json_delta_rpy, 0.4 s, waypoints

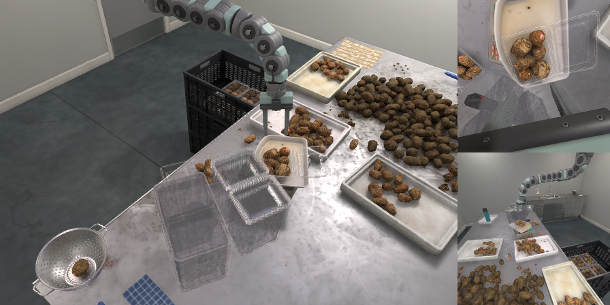R 230 659 295, 15 22 -96, -56 83 10, 60. Base. Camera 1091 1124 1146, -56 -44 -71, -63 77 2

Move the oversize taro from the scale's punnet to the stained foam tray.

{"arm": {"position": {"x": 5.7, "y": 32.2, "z": -49.1}, "rotation": {"roll": 6.1, "pitch": -11.3, "yaw": 25.7}}, "base": {"forward": -0.1, "left": 0.2, "turn_left": 0.0}}
